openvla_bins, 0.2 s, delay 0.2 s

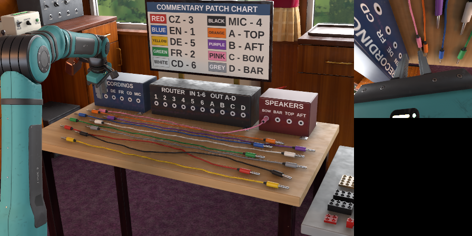R -300 -100 1839, -1 73 68, -42 61 -67, 24. Camera 648, -5 -93 -36

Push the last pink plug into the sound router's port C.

132 147 136 109 119 135 51
